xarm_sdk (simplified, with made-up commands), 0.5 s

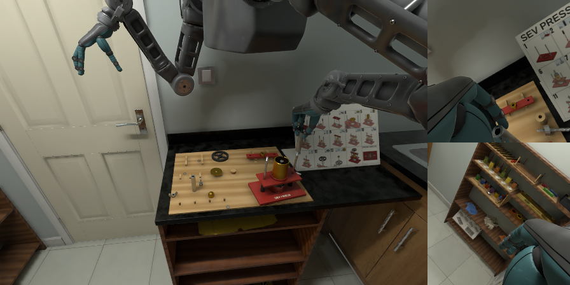R 412 -206 1342, 0 0 -100, 100 0 0, 96, tips 15 -12 123, 21 106 124, 4 106 125, -13 107 122. L -205 115 1129, 0 -3 -100, 8 100 -3, 8, tips 15 -36 123, 24 -60 125, 6 -59 125, -10 -43 56. Base. Camera 295 580 1465, -29 -81 -51, -94 35 -2
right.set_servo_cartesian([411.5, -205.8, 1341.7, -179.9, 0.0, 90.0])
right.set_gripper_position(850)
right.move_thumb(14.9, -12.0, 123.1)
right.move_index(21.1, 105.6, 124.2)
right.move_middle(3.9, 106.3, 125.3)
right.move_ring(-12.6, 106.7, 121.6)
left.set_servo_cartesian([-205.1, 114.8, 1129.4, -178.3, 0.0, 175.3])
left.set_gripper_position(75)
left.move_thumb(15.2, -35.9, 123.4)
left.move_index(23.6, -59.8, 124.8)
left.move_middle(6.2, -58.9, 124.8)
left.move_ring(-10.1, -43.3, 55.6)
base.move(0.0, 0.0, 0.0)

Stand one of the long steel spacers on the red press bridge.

right.set_servo_cartesian([411.5, -205.6, 1341.9, -179.9, 0.0, 90.0])
left.set_servo_cartesian([-205.4, 114.9, 1119.1, -178.6, 0.3, 175.3])
left.set_gripper_position(3)
left.move_thumb(15.7, -49.1, 118.6)
left.move_index(22.7, -52.7, 122.0)
left.move_middle(5.9, -52.2, 121.9)
left.move_ring(-10.1, -43.3, 55.7)
